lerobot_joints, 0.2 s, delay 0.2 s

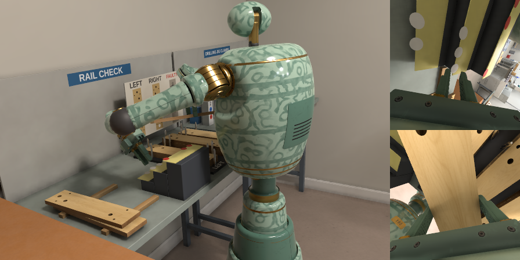R joints 76 15 -69 83 133 -130 47, 445 -32 207, -25 11 -96, 88 -39 -27, 91. L joints 57 61 -68 93 161 -145 14, 306 353 129, -68 -16 -71, -69 -17 70, 20. Torso joints 408. Base. Camera -753 1064 623, 70 -65 -29, -69 -72 -6
{"right_j1.pos": 75.9, "right_j2.pos": 14.6, "right_j3.pos": -69.0, "right_j4.pos": 82.9, "right_j5.pos": 133.4, "right_j6.pos": -130.3, "right_j7.pos": 47.4, "right_grip.pos": 82, "left_j1.pos": 56.6, "left_j2.pos": 61.3, "left_j3.pos": -68.4, "left_j4.pos": 93.0, "left_j5.pos": 161.0, "left_j6.pos": -145.3, "left_j7.pos": 14.5, "left_grip.pos": 18, "t1.pos": 408.1, "forward.pos": 0.0, "left.pos": 0.0, "turn_left.pos": 0.0}

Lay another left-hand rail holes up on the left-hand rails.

{"right_j1.pos": 76.0, "right_j2.pos": 11.4, "right_j3.pos": -68.6, "right_j4.pos": 79.9, "right_j5.pos": 134.0, "right_j6.pos": -138.3, "right_j7.pos": 32.0, "right_grip.pos": 73, "left_j1.pos": 57.0, "left_j2.pos": 60.8, "left_j3.pos": -72.9, "left_j4.pos": 91.3, "left_j5.pos": 159.6, "left_j6.pos": -141.5, "left_j7.pos": 10.1, "left_grip.pos": 18, "t1.pos": 408.0, "forward.pos": 0.0, "left.pos": 0.0, "turn_left.pos": 0.0}
